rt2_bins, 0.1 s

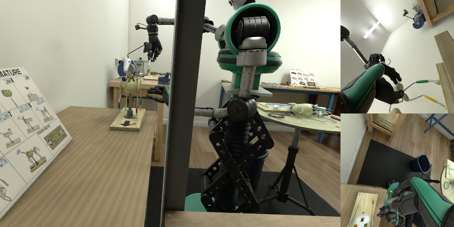R 490 -193 1156, 4 55 -84, -25 -81 -54, 4, tips 15 36 124, 25 55 125, 6 56 125, -10 43 56, -22 42 51. L 453 -55 974, 99 12 11, -4 86 -51, 21, tips 15 -29 125, 24 -65 126, 7 -65 126, -10 -40 66, -22 -39 59. Base. Camera 177 1103 1190, 12 -96 -26, -99 -15 7

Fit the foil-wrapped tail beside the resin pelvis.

0 128 128 128 128 128 128 255 128 128 128 128 128 128 128 128 128 128 128 128 128 128 128 128 128 128 128 128 128 199 128 128 128 128 128 128 128 128 128 128 128 128 128 128 128 128 128 128
